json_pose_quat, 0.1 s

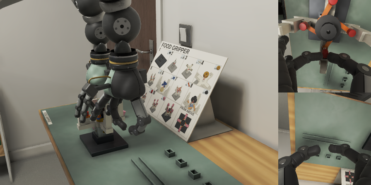R 402 -290 183, 1 0 -100, -28 96 0, 14, tips 0 -17 129, 23 102 129, 0 15 131, -23 102 129. L 430 -45 142, 0 0 -100, 100 6 0, 8, tips 0 14 129, 23 -77 145, 0 -11 131, -23 -77 145. Base. Camera 172 -856 479, 40 86 -32, 90 -43 -4
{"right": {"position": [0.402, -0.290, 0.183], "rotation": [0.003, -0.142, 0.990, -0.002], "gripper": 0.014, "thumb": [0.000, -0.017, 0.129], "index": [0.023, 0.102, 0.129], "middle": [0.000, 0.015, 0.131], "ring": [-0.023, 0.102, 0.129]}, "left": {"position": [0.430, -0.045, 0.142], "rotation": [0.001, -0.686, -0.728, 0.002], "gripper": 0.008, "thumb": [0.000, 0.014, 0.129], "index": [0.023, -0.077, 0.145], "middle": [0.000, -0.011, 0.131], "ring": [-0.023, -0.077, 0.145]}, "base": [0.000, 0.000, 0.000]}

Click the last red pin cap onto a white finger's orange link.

{"right": {"ring": [-0.023, 0.102, 0.130]}, "left": {"position": [0.430, -0.046, 0.137], "rotation": [0.001, -0.686, -0.728, -0.004], "gripper": 0.000, "thumb": [0.000, 0.001, 0.120], "middle": [0.000, 0.011, 0.116]}}
